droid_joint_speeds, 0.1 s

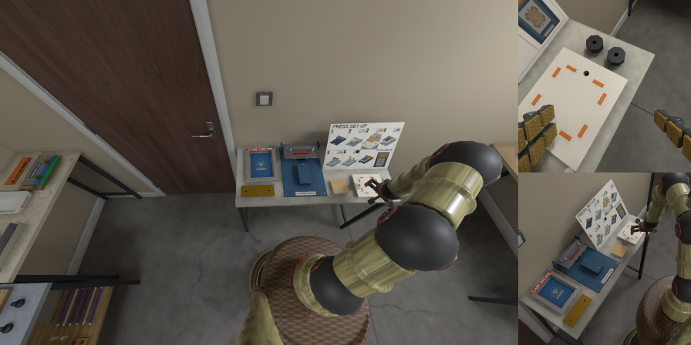R joints 46 33 47 83 3 -11 6, 479 -463 914, 32 -34 -88, -80 -59 -6, 132. Torso joints 424. Base. Camera 43 189 1898, 49 2 -87, 5 -100 0

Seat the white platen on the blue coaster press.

[-0.08, -0.01, 0.14, -0.06, -0.38, -0.67, 0.28, 0.00, 0.000, 0.000, 0.000, 0.00]
